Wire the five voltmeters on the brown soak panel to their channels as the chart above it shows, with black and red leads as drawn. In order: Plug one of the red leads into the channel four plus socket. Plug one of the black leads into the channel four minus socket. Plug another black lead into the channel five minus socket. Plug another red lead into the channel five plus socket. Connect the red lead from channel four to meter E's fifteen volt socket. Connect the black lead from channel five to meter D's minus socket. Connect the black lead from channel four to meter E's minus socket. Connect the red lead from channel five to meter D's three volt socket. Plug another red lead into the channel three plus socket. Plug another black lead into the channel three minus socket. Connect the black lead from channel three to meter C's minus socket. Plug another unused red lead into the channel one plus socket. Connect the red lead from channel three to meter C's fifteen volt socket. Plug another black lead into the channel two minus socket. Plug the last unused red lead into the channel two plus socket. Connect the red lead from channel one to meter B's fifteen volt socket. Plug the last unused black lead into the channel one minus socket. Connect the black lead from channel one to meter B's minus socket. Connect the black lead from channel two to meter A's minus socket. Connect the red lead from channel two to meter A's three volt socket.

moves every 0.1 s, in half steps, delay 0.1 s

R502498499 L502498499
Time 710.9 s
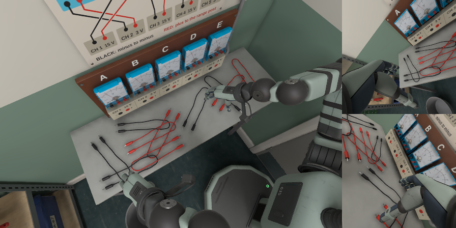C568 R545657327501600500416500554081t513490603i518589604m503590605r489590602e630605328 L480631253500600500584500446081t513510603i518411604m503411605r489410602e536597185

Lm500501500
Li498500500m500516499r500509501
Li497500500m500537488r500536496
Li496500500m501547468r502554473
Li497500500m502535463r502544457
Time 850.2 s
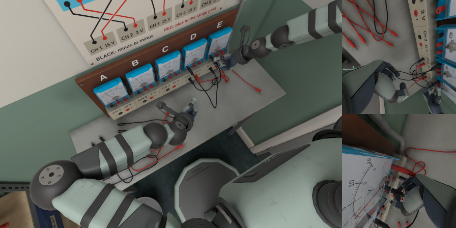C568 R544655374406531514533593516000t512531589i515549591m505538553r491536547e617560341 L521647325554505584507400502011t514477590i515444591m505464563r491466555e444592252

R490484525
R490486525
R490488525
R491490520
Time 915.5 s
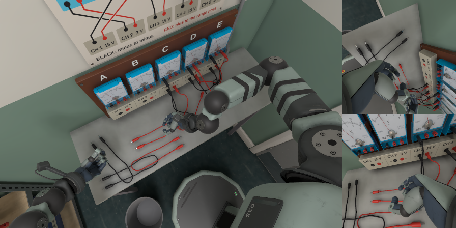C568 R491663301429560462490544589012t514523591i514557592m506537562r491534555e578617334 L443647281554505584507400502012t514478590i515444592m505463562r492467555e445601178

R461530468543468494500
R460534471542470495500
R458536475540472496500
R461540482536476496500
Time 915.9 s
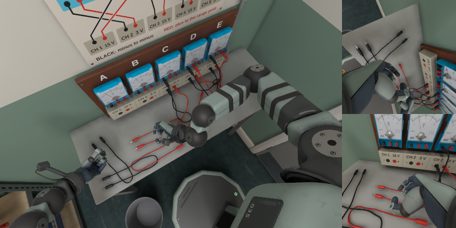C568 R482671294441574468469517594012t514523591i514557592m506537562r491534555e569622331 L443647281554505584507400502012t514478590i515444592m505463562r492467555e445601178

R465538494522484498500
R473534503512492500500
R486520504506496501500
R498506501
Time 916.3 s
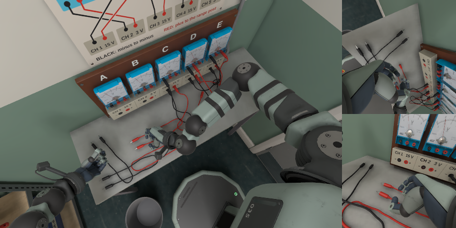C568 R475680293447581475458501591012t514523591i514557592m506537562r491534555e560618331 L443647281554505584507400502012t514478590i515444592m505463562r492467555e445601178

hold
hold
hold
hold
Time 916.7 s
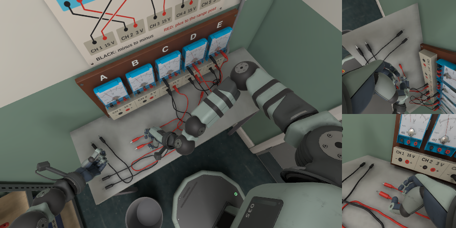C568 R475681293446581475457500591012t514523591i514557592m506537562r491534555e559617331 L443647281554505584507400502012t514478590i515444592m505463562r492467555e445601178

hold
R503498501 L504500500
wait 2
L502498499
R502500499
R490512495502500499500
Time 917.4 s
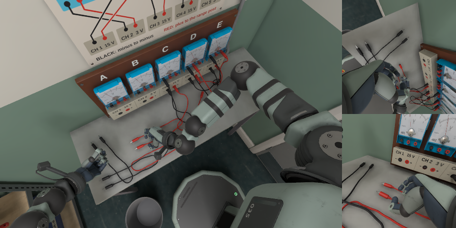C568 R475681293446581475458500591012t514523591i514557592m506537562r491534555e559617331 L443647281554505584507400502012t514478590i515444592m505463562r492467555e445601178

R468534487502500496500
R461546482
R473542487
R489530493
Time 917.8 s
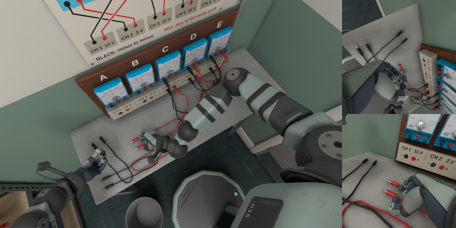C568 R469688291448582476457500590012t514523591i514557592m506537562r491534555e553620327 L443647281554505584507400502012t514478590i515444592m505463562r492467555e445601178

R499518498
R502510499
hold
Ri500499500r500499500
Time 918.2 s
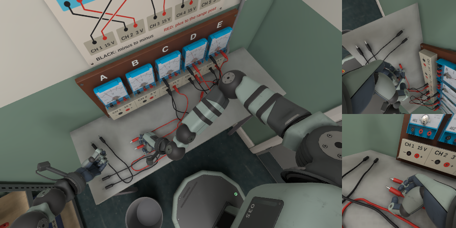C568 R468691290447582476458499591012t515523590i514557592m506537562r491534555e550620325 L443647280554505584507400502012t514478590i515444592m505463562r492467555e445601178

Rm499500500
Rr501499501
R503506501500498500500t499500500
Rm500500501
